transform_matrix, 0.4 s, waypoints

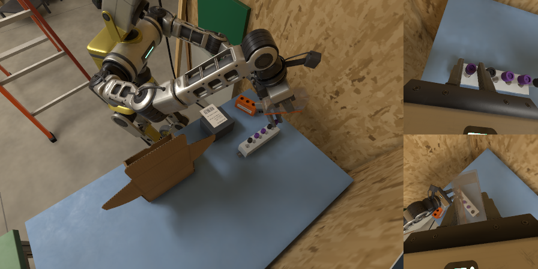R 647 -190 1232, 53 23 -82, 40 -92 0, 44. L 695 -50 947, 59 -44 -68, -59 -80 0, 29. Base. Camera 533 -597 1656, -16 48 -86, 95 30 -1
right matrix: 0.751 0.396 0.529 0.647 0.321 -0.918 0.231 -0.190 0.577 -0.004 -0.817 1.232; gripper: 0.044
left matrix: 0.551 -0.594 0.586 0.695 -0.403 -0.804 -0.436 -0.050 0.731 0.004 -0.683 0.947; gripper: 0.029
base: 0.000 0.000 0.000

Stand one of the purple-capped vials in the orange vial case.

right matrix: 0.754 0.390 0.528 0.647 0.320 -0.921 0.223 -0.190 0.573 0.001 -0.819 1.232; gripper: 0.034
left matrix: 0.548 -0.594 0.589 0.695 -0.409 -0.804 -0.431 -0.050 0.730 -0.005 -0.683 0.946; gripper: 0.005
